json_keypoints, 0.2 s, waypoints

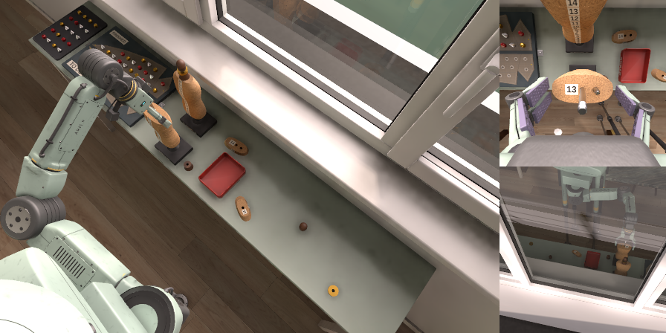R 554 441 236, 24 2 -97, 6 -100 0, 106. Base. Camera 410 -127 1006, 27 30 -92, 71 -70 -2
{"arm": {"points": [524.8, 439.4, 352.6, 549.6, 504.4, 236.2, 557.5, 378.3, 236.0]}, "base": [0.0, 0.0, 0.000]}

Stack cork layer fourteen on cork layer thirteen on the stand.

{"arm": {"points": [524.8, 439.1, 352.9, 549.6, 505.5, 236.6, 557.5, 377.2, 236.1]}}
